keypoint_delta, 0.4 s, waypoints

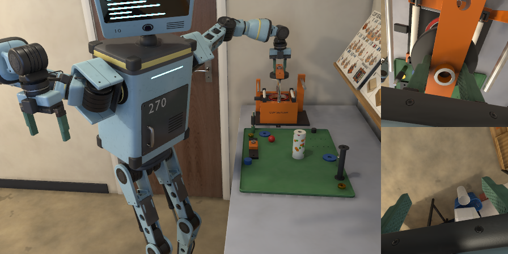R -417 393 848, 1 100 0, 91 -1 -42, 110. L 453 558 1839, 1 100 0, 98 -1 -19, 40. Base. Camera 1627, -3 43 90, 100 7 0

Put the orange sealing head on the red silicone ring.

R499500500500500499500500499 L500506500489500501511500497 B500500500
